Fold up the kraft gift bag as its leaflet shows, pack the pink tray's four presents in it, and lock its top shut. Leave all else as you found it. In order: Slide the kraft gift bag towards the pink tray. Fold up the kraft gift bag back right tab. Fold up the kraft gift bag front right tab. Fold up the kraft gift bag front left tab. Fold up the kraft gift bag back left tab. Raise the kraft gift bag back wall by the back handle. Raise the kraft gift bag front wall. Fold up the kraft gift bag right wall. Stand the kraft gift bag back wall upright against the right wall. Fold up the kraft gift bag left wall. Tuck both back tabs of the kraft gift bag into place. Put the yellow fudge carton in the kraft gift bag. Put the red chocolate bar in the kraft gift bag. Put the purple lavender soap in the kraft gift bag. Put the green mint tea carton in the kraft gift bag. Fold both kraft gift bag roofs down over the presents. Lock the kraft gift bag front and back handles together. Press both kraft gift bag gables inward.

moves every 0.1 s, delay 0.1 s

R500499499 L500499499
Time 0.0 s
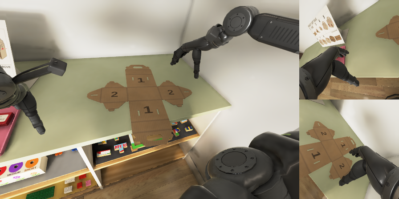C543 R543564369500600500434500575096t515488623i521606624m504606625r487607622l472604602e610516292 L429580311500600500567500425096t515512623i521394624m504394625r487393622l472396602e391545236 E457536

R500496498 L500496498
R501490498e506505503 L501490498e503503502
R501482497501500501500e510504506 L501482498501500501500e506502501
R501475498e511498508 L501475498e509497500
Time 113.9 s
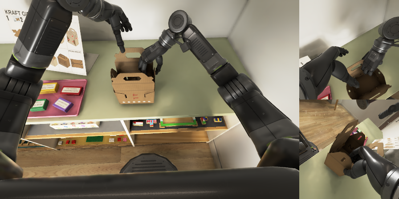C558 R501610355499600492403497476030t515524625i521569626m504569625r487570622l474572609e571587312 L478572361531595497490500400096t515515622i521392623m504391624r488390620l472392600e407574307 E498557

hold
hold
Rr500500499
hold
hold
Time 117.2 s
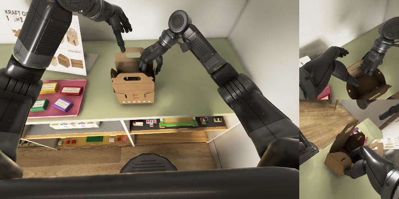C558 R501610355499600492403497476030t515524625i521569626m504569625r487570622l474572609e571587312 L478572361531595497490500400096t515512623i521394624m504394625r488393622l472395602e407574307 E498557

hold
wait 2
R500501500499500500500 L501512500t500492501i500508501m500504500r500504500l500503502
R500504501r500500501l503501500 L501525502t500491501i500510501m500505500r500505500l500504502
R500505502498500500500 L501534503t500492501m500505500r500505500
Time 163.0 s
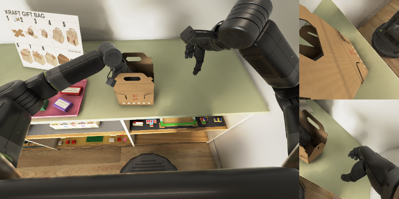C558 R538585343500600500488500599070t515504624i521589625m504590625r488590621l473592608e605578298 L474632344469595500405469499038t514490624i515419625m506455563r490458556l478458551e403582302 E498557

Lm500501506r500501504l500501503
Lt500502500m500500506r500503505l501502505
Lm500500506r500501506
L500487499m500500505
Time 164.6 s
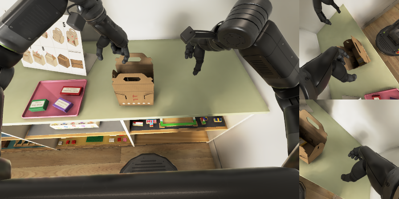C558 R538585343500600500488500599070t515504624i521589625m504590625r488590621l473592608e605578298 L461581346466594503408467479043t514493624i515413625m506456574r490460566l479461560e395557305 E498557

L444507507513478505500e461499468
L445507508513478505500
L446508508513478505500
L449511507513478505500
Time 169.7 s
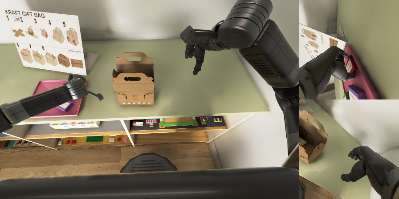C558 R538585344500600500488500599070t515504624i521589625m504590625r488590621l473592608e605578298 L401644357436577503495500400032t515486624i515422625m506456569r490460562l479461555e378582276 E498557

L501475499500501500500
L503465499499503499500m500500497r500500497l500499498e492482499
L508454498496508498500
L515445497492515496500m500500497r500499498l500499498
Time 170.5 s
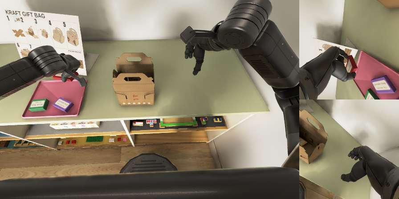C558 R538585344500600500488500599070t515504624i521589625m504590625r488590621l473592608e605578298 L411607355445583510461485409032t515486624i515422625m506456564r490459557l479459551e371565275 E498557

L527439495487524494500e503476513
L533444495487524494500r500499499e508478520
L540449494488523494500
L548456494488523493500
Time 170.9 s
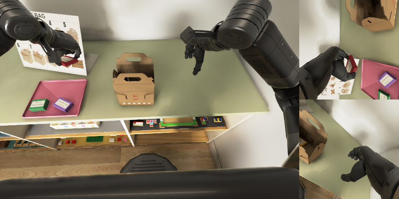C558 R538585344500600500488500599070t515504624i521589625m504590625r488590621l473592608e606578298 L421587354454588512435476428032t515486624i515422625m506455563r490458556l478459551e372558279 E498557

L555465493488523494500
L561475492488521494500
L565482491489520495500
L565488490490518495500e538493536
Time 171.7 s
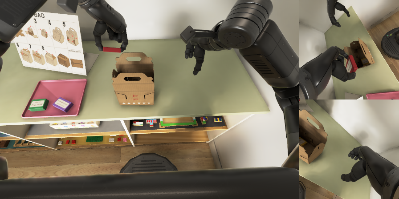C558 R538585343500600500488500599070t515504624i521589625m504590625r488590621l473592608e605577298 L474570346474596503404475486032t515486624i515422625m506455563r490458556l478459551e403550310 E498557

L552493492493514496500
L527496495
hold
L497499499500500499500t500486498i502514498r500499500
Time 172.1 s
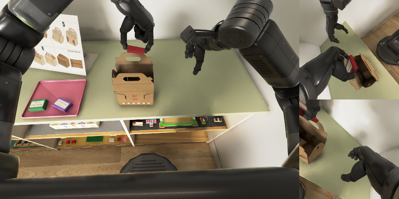C558 R538585343500600500488500599070t515504624i521589625m504590625r488590621l473592608e605577298 L488568344477597500403477499032t515486624i515422625m506455563r490458556l478459551e414549315 E498557

hold
hold
hold
hold
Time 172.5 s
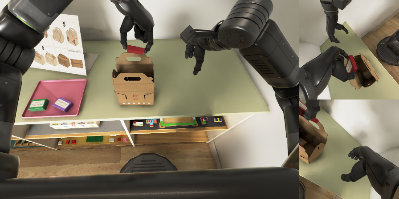C558 R538585343500600500488500599070t515504624i521589625m504590625r488590621l473592608e605577298 L488569344478597500403478500032t514486624i516422626m506455563r490457556l478459551e415550315 E498557

L499518499
L499537499
L498549499
L499550499e492526494
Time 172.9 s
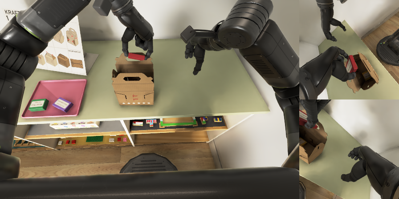C558 R538585343500600500488500599070t515504624i521589625m504590625r488590621l473592608e605577298 L488581344477597500403477500032t514486624i516422626m506455563r490457556l478459551e413557314 E498557

L499552499e492525493
L500550499
L500550498
L499550499
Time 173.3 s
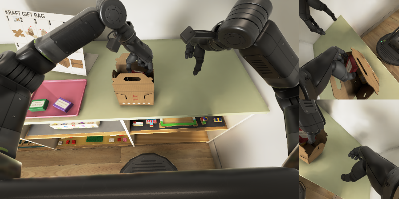C558 R538585343500600500488500599070t515504624i521589625m504590625r488590621l473592608e605578298 L488602344477597499403477500032t514486624i516422626m506455563r490457556l478459551e410568311 E498557

L499548499
L499543499
L500535499
L499527499
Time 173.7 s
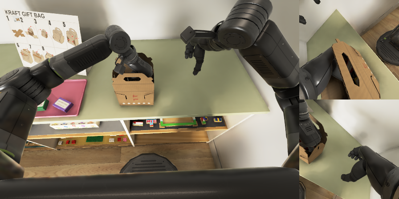C558 R538585343500600500488500599070t515504624i521589625m504590625r488590621l473592608e605578298 L488621344477597499403477500032t514486624i516422626m506455563r490457556l478459551e410577308 E498557

L500522499
L499520499
L500511499t502486499
hold
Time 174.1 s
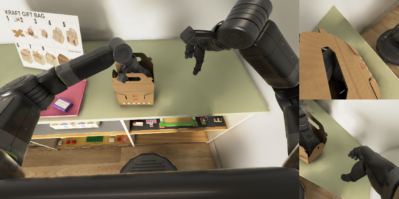C558 R538585343500600500488500599070t515504624i521589625m504590625r488590621l473592608e605578298 L488629344477597500403477500032t514486624i516422626m506455563r490457556l478459551e410581307 E498557

hold
hold
L499499499t500493499i500507499
Lt499500500i500501500
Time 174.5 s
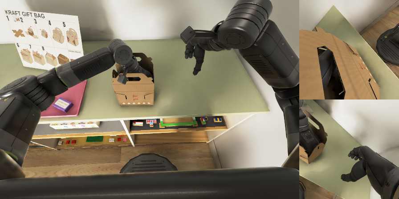C558 R538585343500600500488500599070t515504624i521589625m504590625r488590621l473592608e605578298 L488629344477597500403477500032t515486625i516422626m506455563r490457556l478459551e410581307 E498557

Lt500501500i500499500
Lt500502500i500498500
Lt500502500i500498500
Lt500503500i500497500
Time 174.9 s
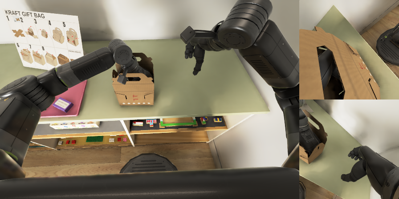C558 R538585343500600500488500599070t515504624i521589625m504590625r488590621l473592608e605578298 L488629344478597500403478500036t515488625i515420626m506455563r490457556l478459551e410581306 E498557

Lt500505500i500494500m500501504r500502503l500500502
Lm500501507r500503504l500501503
Lm500502507r500502506l501502506
Lm500500506
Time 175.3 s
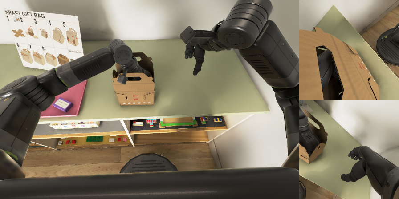C558 R538585343500600500488500599070t515504624i521589625m504590625r488590621l473592608e605578298 L488629344477597500403477500042t515493625i515414626m506457568r490459559l478459553e410581306 E498557

L500486499m500500504l500500503
L500463499t500499500m500499503r500500502l500500502e498481507
L500443500t500499500r500500502l500500502e498471510
L499436499m500500501r500500502
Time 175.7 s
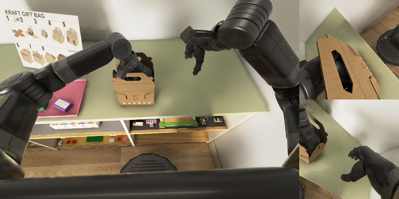C558 R538585343500600500488500599070t515504624i521589625m504590625r488590621l473592608e605578298 L488620344478597500403478500043t515493625i515414626m506457573r490460563l478460558e410578307 E498557

L499438499r500500502
L500437499l500500501
L497439499500499500500
L491441497501498500500
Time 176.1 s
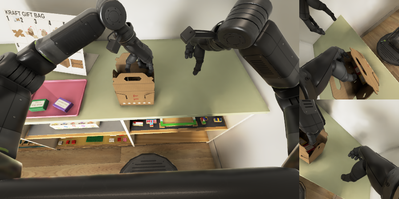C558 R538585343500600500488500599070t515504624i521589625m504590625r488590621l473592608e605578298 L488591344478597500403478499043t515493625i515414626m506457574r490460566l478461559e411563312 E498557

L474455495504494501500
L453479491508488502500e457487479
L437498489510483502500
L430506488511482502500
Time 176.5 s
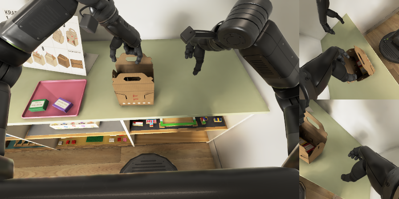C558 R538585343500600500488500599070t515504624i521589625m504590625r488590621l473592608e605578298 L472580342476597506404477483043t515493625i515414626m506457574r490460566l478461559e396557305 E498557

L431507489511482503500
L433508489511482503500
L436509489511482503500
L437513489511482502500
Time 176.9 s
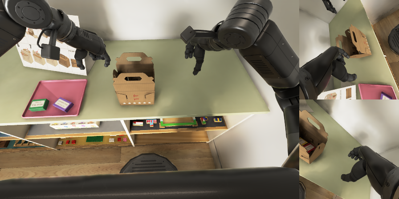C558 R538585344500600500488500599070t515504624i521589625m504590625r488590621l473592608e606578298 L448583339471595513411479459043t515493625i515414626m506457574r490460566l478461559e380558290 E498557

L439519489511481502500
L441526490511481503500
L447533491511482503500
L452540492511483503500
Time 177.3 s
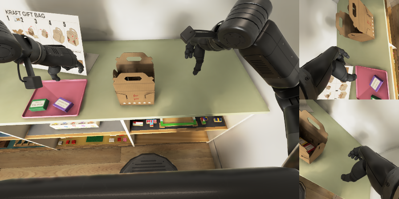C558 R538585344500600500488500599070t515504624i521589625m504590625r488590621l473592608e606578298 L420594336463591520428486432043t515493625i515414626m506457574r490460566l478461560e364558259 E498557

L457546493510483502500
L462549494510484502500
L464550494510485502500
L465551494510485503500
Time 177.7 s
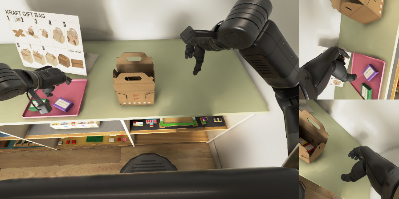C558 R538585344500600500488500599070t515504624i521589625m504590625r488590621l473592608e606578299 L403614333455586523446495416043t515493625i515414626m506457574r490460566l478461560e361555245 E498557

L473540495508488502500
L486520498
L496504500502498501500
hold
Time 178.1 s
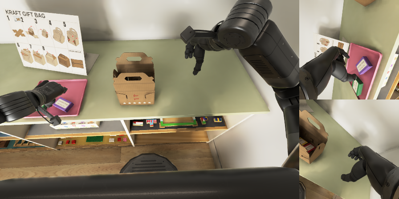C558 R538585344500600500488500599070t515504624i521589625m504590625r488590621l473592608e606578299 L396624332452584524456500410043t515493625i515414626m506457574r490460566l478461560e361555243 E498557

L502499500
hold
hold
L501499501
hold
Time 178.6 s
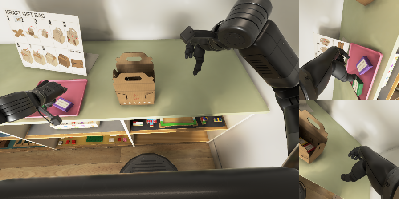C558 R538585344500600500488500599070t515504624i521589625m504590625r488590621l473592608e606578299 L396624332451584524456500410043t515493625i515414626m506457574r490460566l478461560e361555243 E498557

L501499501
hold
hold
hold
L501514500
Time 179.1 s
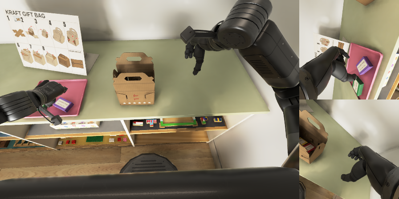C558 R538585344500600500488500599070t515504624i521589625m504590625r488590621l473592608e606578299 L396624333451584524456500410043t515493625i515414626m506457574r490460566l478461560e361555243 E498557

L501528500
L501534499
L500529500
L500524500
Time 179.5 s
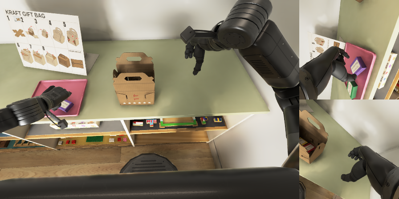C558 R538585344500600500488500599070t515504624i521589625m504590625r488590621l473592608e606578298 L396635333451584524456500410043t515493625i515414626m506457574r490460566l478461560e361559245 E498557

L501520500
L501511499
L501504500
hold
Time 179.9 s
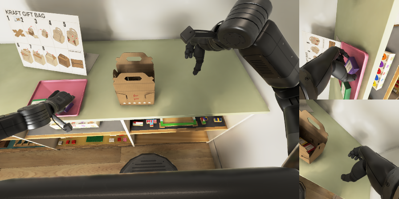C558 R538585344500600500488500599070t515504624i521589625m504590625r488590621l473592608e606578298 L396642333451584524456500410043t515493625i515414626m506457574r490460566l478461560e362563247 E498557

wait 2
Lt500496500i500504500
hold
Li500504500
Lt500497500i500505500
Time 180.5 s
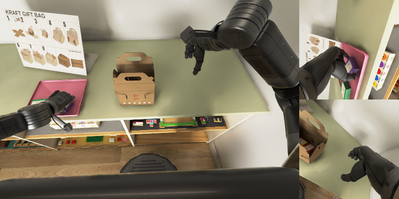C558 R538585344500600500488500599070t515504624i521589625m504590625r488590621l473592608e606578298 L396642333451584524456500410037t515489625i515418626m506457574r490460566l478461560e362564248 E498557

Lt500497500
Lt500497500i499505500
Lt500497500i499505500
Lt500496500i500501500
Li501504499
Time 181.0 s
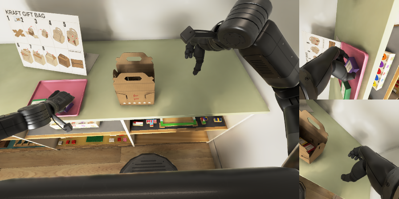C558 R538585344500600500488500599070t515504624i521589625m504590625r488590621l473592608e606578298 L396642333451584524456500410032t515487625i514422626m506457574r490460566l478461560e362564248 E498557

Lt501491499i501509499m500500497r500500498l501500498
Lt501488498i501514498r500500497
Li501513498m500500497l501500497
Lt501486498i502515498m500500497r500500497
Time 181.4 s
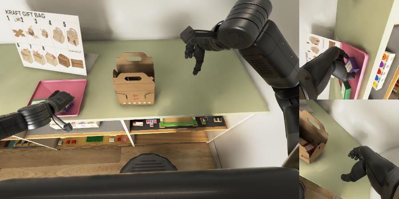C558 R538585344500600500488500599070t515504624i521589625m504590625r488590621l473592608e606578298 L396642333451584524456500410031t515486624i515423625m506457571r490460564l479460558e362564247 E498557

Lm500500497r500500497l500500498
L501495499m500500497l500500498
L501488499m500500497r500500497l500500498
L501478500499500500500
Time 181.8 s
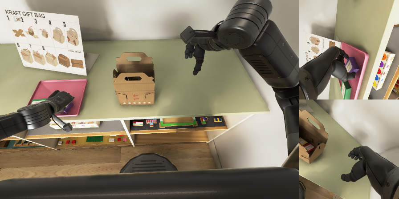C558 R538585344500600500488500599070t515504624i521589625m504590625r488590621l473592608e606578298 L396640332451584524456500410030t515486624i516424626m506457567r490460560l479460555e362563247 E498557

L502469501499501500500m500500497r500499497l500499498
L505458501497504500500
L509449502494509500500
L514442503491513499500m500499498r499499498l500499498
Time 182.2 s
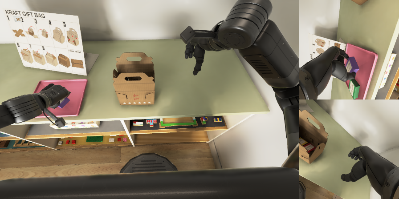C558 R538585344500600500488500599070t515504624i521589625m504590625r488590621l473592608e606578298 L397628333452585523453498412030t515486624i516424626m506457565r490459558l479459553e361558245 E498557

L517439503489516499500
L519439503488517499500
L520439503487518499500m500499499r500498499
L525441504487518499500e504503533
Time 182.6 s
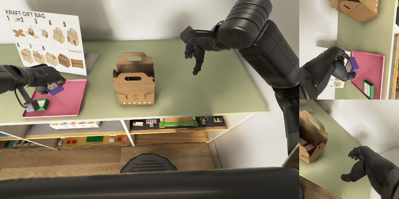C558 R538585344500600500488500599070t515504624i521589625m504590625r488590621l473592608e606578299 L403603334458588521435486426031t515486624i516424626m506456563r490458556l478459551e361553244 E498557

L530444506487518499500e508502546
L537449508487518499500
L545457508487517499500
L553466509488516499500
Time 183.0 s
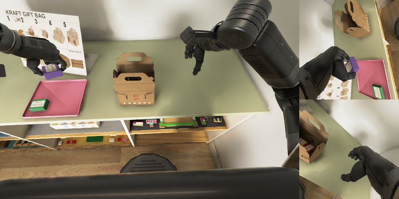C558 R538585344500600500488500599070t515504624i521589625m504590625r488590621l473592608e606578298 L419581336464592514416475451031t515486624i516424626m506455562r490457556l478459551e366555267 E498557

L558475510489515499500
L560483510490514499500
L562488510491513499500e541493555
L563490510492512499500e544491550
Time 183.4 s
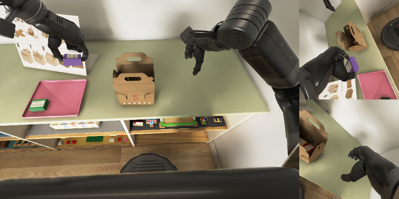C558 R538585344500600500488500599070t515504624i521589625m504590625r488590621l473592608e605578298 L443573340468594507408470473031t515486624i516424626m506455562r490457556l478459551e381553292 E498557

L563491509492512499500e548491546
L562492509492512499500e552492542
L562492509492512499500e556491538
L549493507494510500500e544492526
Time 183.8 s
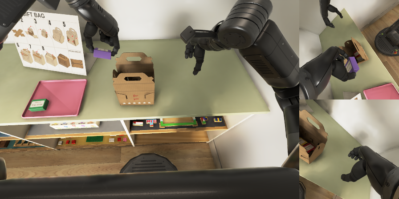C558 R538585343500600500488500599070t515504624i521589625m504590625r488590621l473592608e605577298 L465570343469595501405469490031t515486624i516424626m506455562r490457556l478459551e396550305 E498557

L526495503
hold
hold
L497499499500500499500
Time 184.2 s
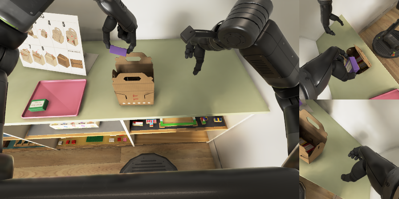C558 R538585343500600500488500599070t515504624i521589625m504590625r488590621l473592608e605577298 L475569344468595500405468498031t515486624i516424626m506455562r490457556l478459551e407548312 E498557

hold
hold
L500499499
hold
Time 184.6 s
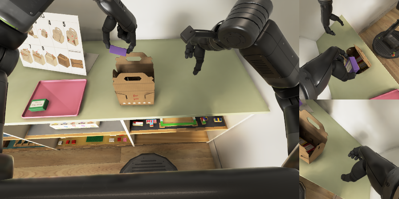C558 R538585343500600500488500599070t515504624i521589625m504590625r488590621l473592608e605577298 L475569345469595499405469498031t515486624i516424626m506455562r490457556l478459551e407548312 E498557

L498499497
hold
L498499498
hold
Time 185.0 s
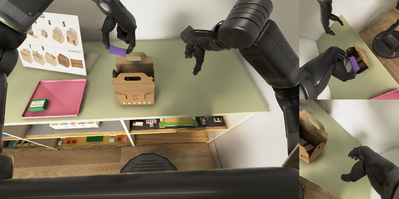C558 R538585343500600500488500599070t515504624i521589625m504590625r488590621l473592608e605577298 L474569344469595499405469498031t515486624i516424626m506455562r490457556l478459551e407548312 E498557

hold
hold
L500517499
L500536499
L499549499
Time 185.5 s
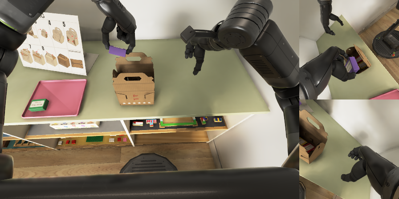C558 R538585343500600500488500599070t515504624i521589625m504590625r488590621l473592608e605578298 L474573344469595499405469498031t515486624i516424626m506455562r490457556l478459551e406553311 E498557

L499550499
L499550498
L500551498
L500549499
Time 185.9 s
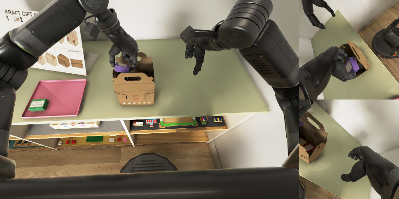C558 R538585343500600500488500599070t515504624i521589625m504590625r488590621l473592608e605577298 L474594344469595499405469498031t515486624i516424626m506455562r490457556l478459551e403564308 E498557

L499550499e496522492
L499546499e496519492
L499541499
L500534499t502486498i500514497
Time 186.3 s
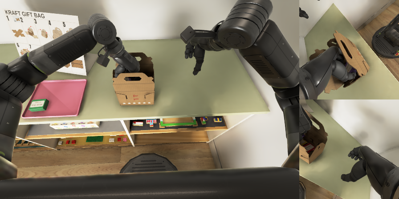C558 R538585343500600500488500599070t515504624i521589625m504590625r488590621l473592608e605578298 L474614344469595499405469498031t515486624i516424626m506455562r490457556l478459551e402573305 E498557

L500526499
L501521499
L500518499
L500511499
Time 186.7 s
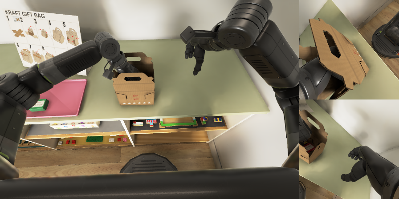C558 R538585343500600500488500599070t515504624i521589625m504590625r488590621l473592608e605578298 L474625344469595499405469498031t516486624i514424625m506455562r490457556l478459551e403578304 E498557

hold
Lt500485499i502511499
hold
hold
L499499499
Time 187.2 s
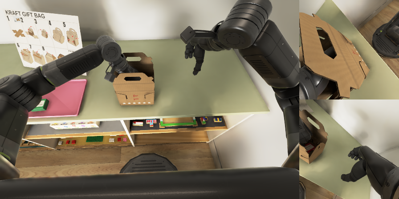C558 R538585344500600500488500599070t515504624i521589625m504590625r488590621l473592608e605578298 L474627345469595500405469498032t516487624i514426625m506455562r490457556l478459551e403578304 E498557

hold
hold
hold
L500499499t499485498i502512498
hold
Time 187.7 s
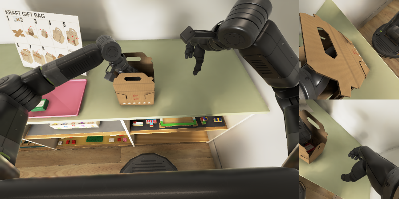C558 R538585344500600500488500599070t515504624i521589625m504590625r488590621l473592608e605578298 L474626345469595499405469498032t516487625i515425625m506455562r490457556l478459551e403578304 E498557

hold
L499499499
hold
Lt500493499i501506499
Lt501500500i500501500
Lt500501500i500499500
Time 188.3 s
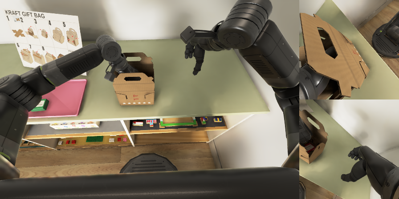C558 R538585344500600500488500599070t515504624i521589625m504590625r488590621l473592608e605578298 L474626345469595499405469498033t515487624i516424625m506455562r490457556l478459551e403578304 E498557

Lt500502500i500499500
Lt500502500i500498500
Lt500503500i500497500
Lt500507500i500490500m500501504r500502504l500500502
